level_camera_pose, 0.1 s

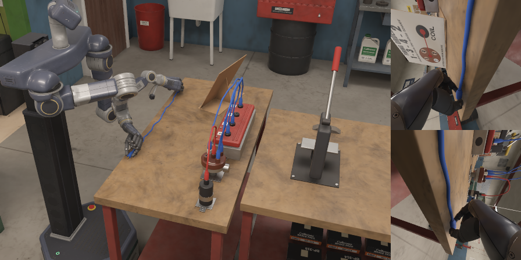R -285 1123 1552, -23 60 -76, 96 0 -29, 5, tips 14 32 125, 15 62 126, 7 43 74, -10 40 66, -21 39 60. L -88 1122 2186, 24 60 76, -95 0 31, 10, tips 15 -28 124, 15 -63 125, 7 -43 74, -10 -40 66, -21 -39 59. Base. Camera 1137, 0 54 84, 100 -1 0
R429781638477560424596500471005t500500500i500500500m500500500r500500500l500500500 L478781796524560576405500531010t500500500i500500500m500500500r500500500l500500500 B500500500

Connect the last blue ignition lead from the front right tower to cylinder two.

R429781638477560424596500471000t501503499i501496499m499500499r500500499 L478781797524560576405500530004t500496500i501505500m499500500
